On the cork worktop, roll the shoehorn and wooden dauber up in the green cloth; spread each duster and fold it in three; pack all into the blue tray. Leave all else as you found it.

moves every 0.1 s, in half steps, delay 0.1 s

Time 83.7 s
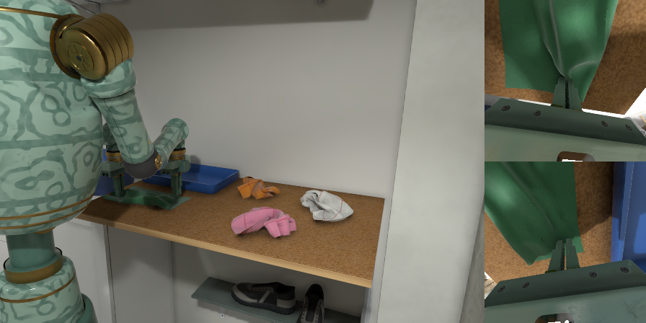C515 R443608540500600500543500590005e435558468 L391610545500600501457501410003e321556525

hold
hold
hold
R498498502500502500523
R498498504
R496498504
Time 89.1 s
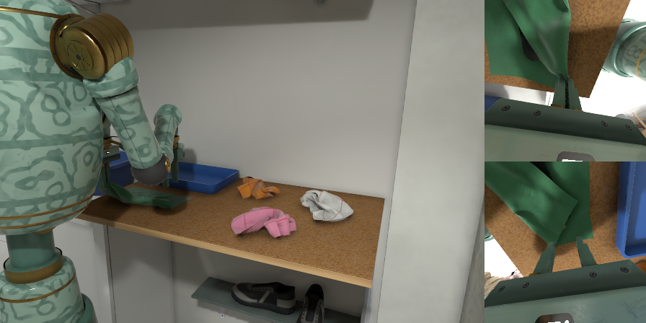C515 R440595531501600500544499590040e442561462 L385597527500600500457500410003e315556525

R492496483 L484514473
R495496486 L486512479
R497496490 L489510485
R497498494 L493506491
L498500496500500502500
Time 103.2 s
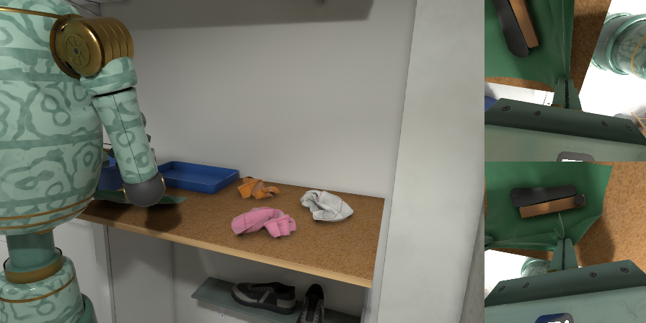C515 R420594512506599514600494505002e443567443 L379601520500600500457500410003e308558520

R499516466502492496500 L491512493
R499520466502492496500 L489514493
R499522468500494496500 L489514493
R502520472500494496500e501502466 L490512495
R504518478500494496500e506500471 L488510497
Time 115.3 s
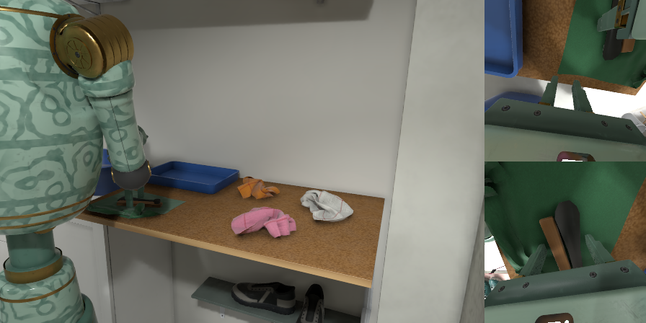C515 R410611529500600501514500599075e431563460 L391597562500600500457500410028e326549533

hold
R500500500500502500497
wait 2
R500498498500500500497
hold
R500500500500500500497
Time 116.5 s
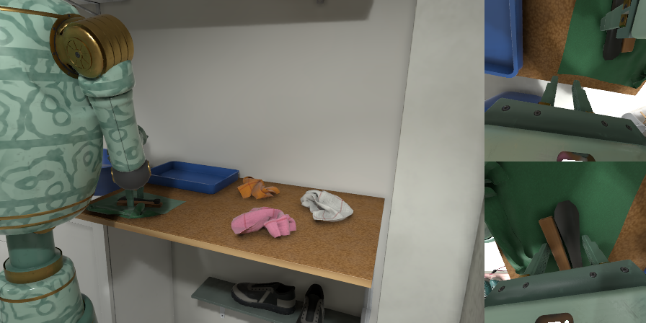C515 R410611529500600500515500599063e430563460 L391596562500600500457500410028e326549533

R500500498500500500497
R500498498
R500498500500500500497
hold
hold
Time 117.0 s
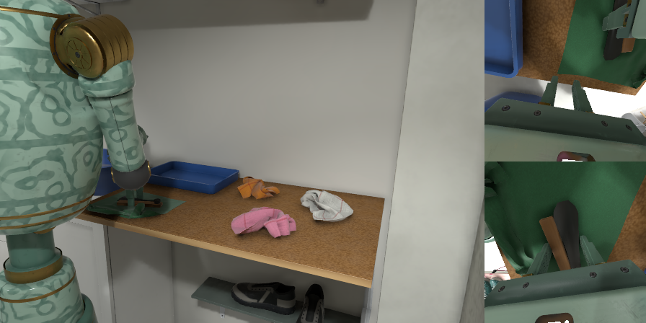C515 R410611529500600500515500599056e430563460 L391596562500600500457500410028e326549533

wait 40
R498498498500502500500
R498498498500508500500
R498498500500512500500
R498496500500512500500
R496496498500514500500
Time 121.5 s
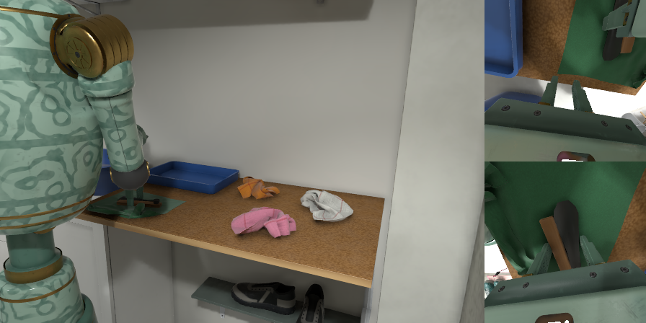C515 R410611529500600500520500598056e429563460 L391596562500600500457500410028e326549533

R496496498500514500500e498500502
R494498499500514500500
R496500500500514500500e504498504
R494500501500514500500
R494500499500514500500e504498504
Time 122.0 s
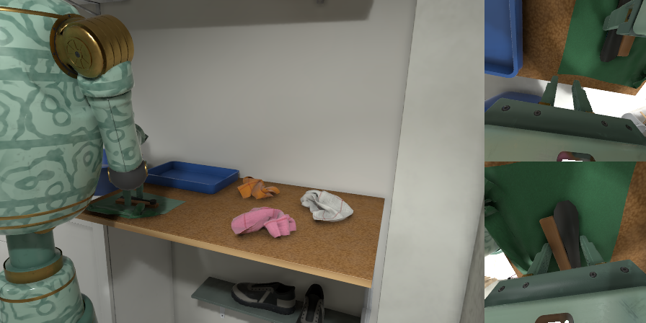C515 R409610529500600500533500594056e429563460 L391596562500600500457500410028e326549533

R494500499500514500500
R496500500500514500500e502500504
R496500500500512500500
R496500500500508500500
R498500498500504500500
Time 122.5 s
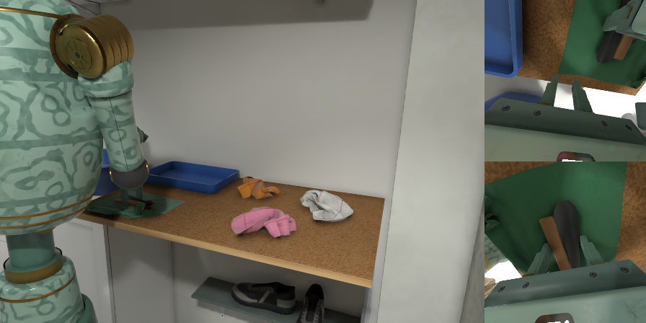C515 R408611529500600500545500589056e429563461 L391597562500600500457500410028e326549533

hold
hold
hold
R500498500500500500510
hold
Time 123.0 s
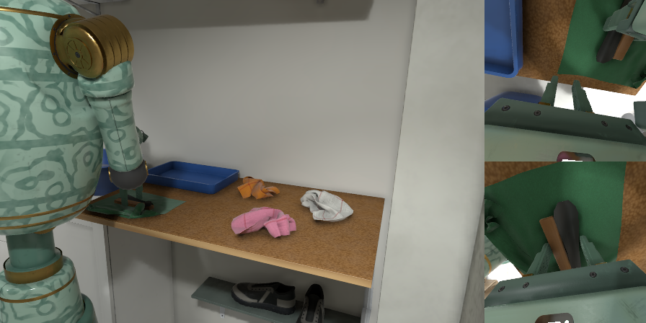C515 R407611529500600500546500589056e429563461 L391597562500600500457500410028e326549533

hold
hold
R500486500 L500498500500494500504
R502472498500502500500 L500498500500488500500
R504464498500504500500 L502498500500484500500
R506462497500504500500 L502500498500480500500
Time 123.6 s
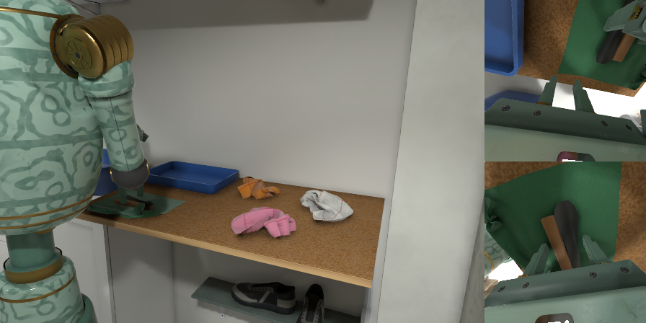C515 R408608529500600500547500588066e430563461 L391596562500600500461500408032e326549533

R506470497500506500500 L500500500500478500500
R508482499498508500500 L500500500500478500500
R514490499498512500500 L500500500500478500500
R520492500500516500500e514498501 L502500498500478500500
R524494502500520500500e514500499 L504502498500476500500
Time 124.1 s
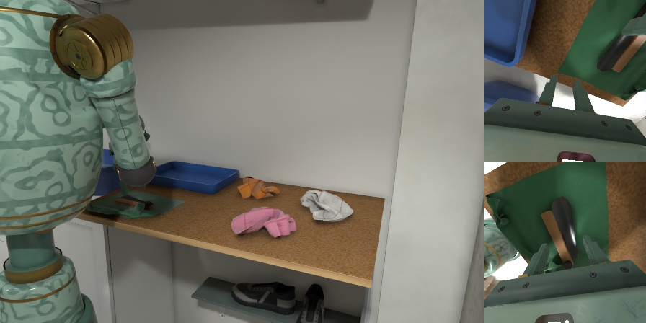C515 R410601529500600500553500585066e433562463 L391597562500600500480500402032e326550533

R530496503500526500500e510500499 L504502500500476500500
R532496503500530500500 L504504500500474500500
R535496505500532500500 L504504498500474500500
R539496505500534500500 L504504498500474500500
R539496505500536500500 L502504500500474500500
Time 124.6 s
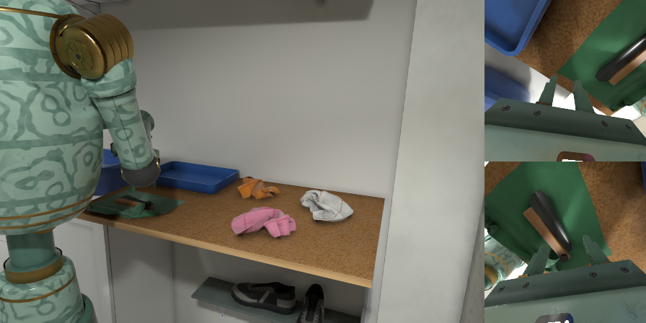C515 R418600530500600500572500569066e436562462 L392598562500600500503500400032e327550532

R537496507500536500500 L502506500500474500500e507508489
R537498507500536500500 L504506498500474500500
R535498505500536500500e504498504 L504506498500474500500
R531498505500534500500 L504504500500474500500
R527498506500530500500 L504506498500474500500
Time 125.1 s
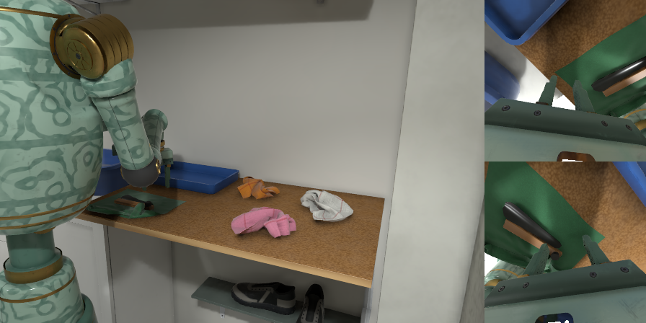C515 R428599532500600500591500540066e436562462 L393599562500600500528500404032e329552530

R523500506500528500500 L502506498500474500500
R520502504500528498500 L502506500502474500500
R518504502500528498500 L504506500502474500500
R516506505500528500500 L504506498500472500500
R514506505500530500500e492498503 L502508498500470500500
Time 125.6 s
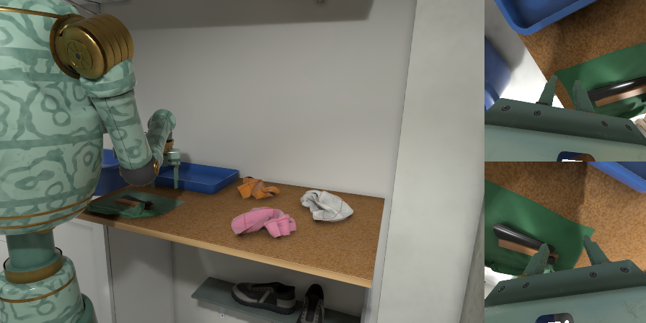C515 R435600533500600500599500514066e434561463 L394601562500600501551501414032e330552528

R516508505500532500500e492498503 L502510498500468500500
R516510505500532500500e486500503 L502510498500470500500
R512512503500530500500e486500503 L502508500500470500500
R512514503500528500500e496500502 L502508500500470500500
R512512503500528500500e504498502 L502508500500472500500
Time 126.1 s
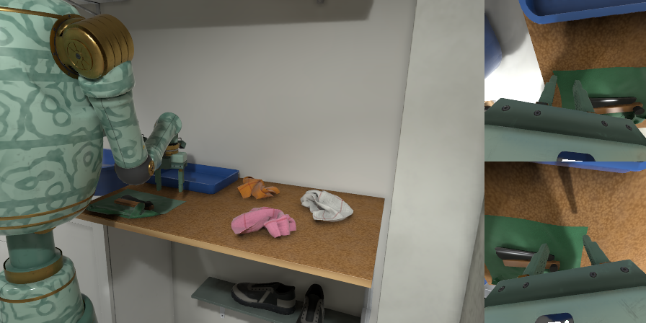C515 R439603534500600500599500485066e431561464 L395604562500600500573500432032e332554527

R512510503500526500500e502498502 L502508498500474500500
R510510503500522500500e494498503 L502506498500476498500
R506510503502520500500e492500503 L502506500500480500500
R506508503502516500500e498500500 L502506500500484500500
R506506501500512500500e504500500 L502504498500488500500
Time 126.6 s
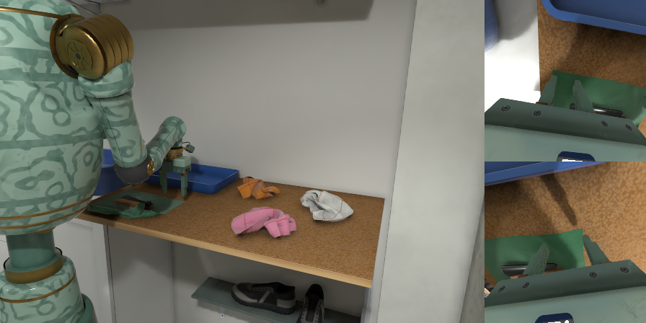C515 R442606536500600500593500462066e431561465 L395606562500600500587500451032e333555525

R504502500500508500500 L500500498500494500500
hold
hold
L500500500
R500498500500498500497
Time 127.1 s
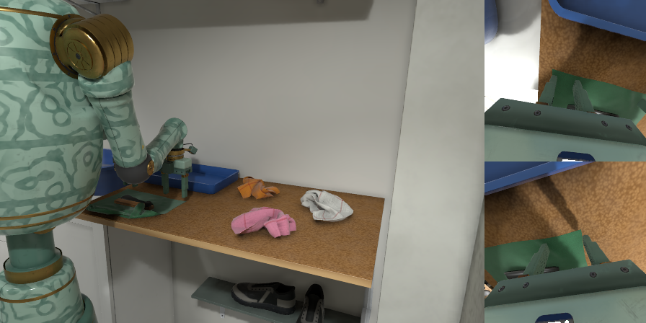C515 R442607536500600500590500456066e431561465 L396606562500600500590500456032e334555525

R500498500500500500496
hold
R500500498500500500497
hold
R500500498500500500497
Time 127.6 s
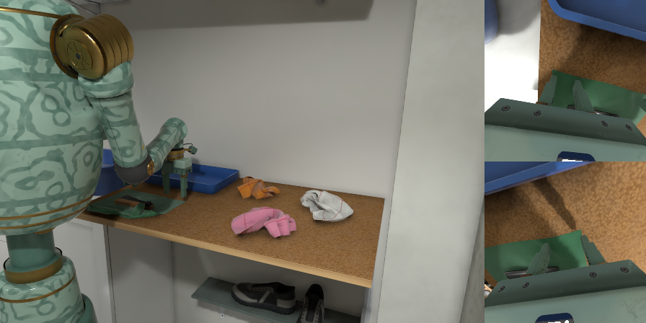C515 R443607536500600500590500457059e431561465 L396606562500600500590500456032e334555525

hold
R500498500500500500497
hold
R500500500500500500497
hold
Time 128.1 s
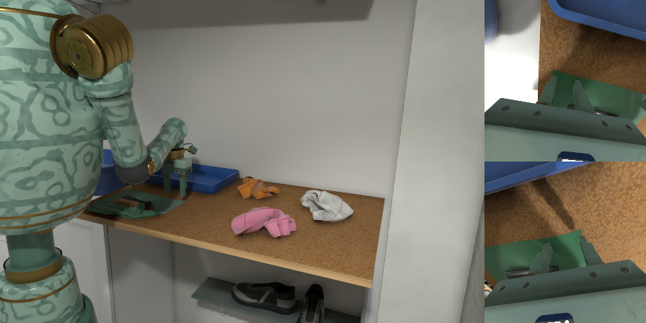C515 R443607536500600500590500457050e431561465 L396606562500600500590500456032e334555525

R500500500500500500497
hold
R500498498500500500497
hold
R500500500500500498497
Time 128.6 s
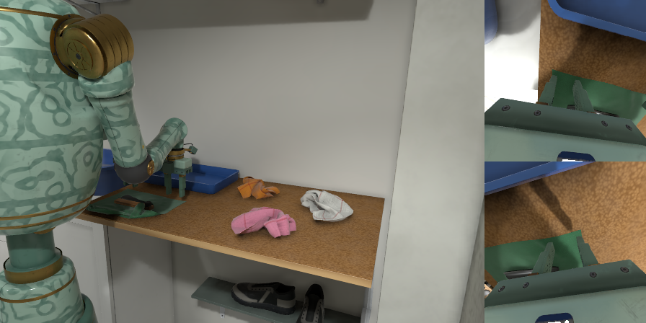C515 R443607536500600500590500457044e431561465 L396606562500600500590500456032e334555525

hold
R498498500500500500497
hold
R500500498500500500497
hold
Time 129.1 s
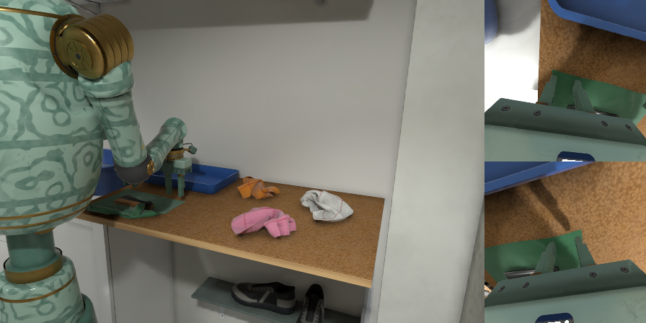C515 R442607536500600500590500457035e431561465 L396606562500600500590500456032e334555525

R500500500500500500497
R500498500
hold
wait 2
R500506500 L500506500
R502512502 L500512500
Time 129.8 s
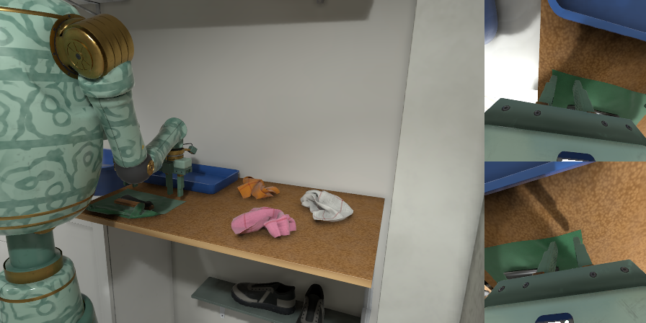C515 R443607536500600500590500457032e431561465 L396606562500600500590500456032e334555525

R502518502e502498502 L502516500500498500500
R502518504e508498501 L502518500
R502516502 L502516500
R502512502 L502514500
hold
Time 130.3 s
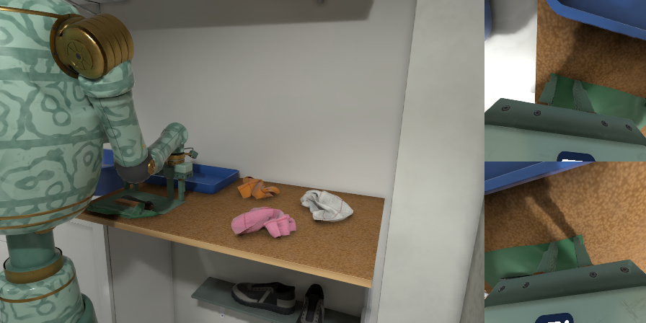C515 R443611536500600500590500457032e431560465 L396611562500600500590500457032e335555524

hold
hold
R498500502500500500497 L502504498500500500497
R496500502 L504504498
R494500503500500500497 L506504497500500498497
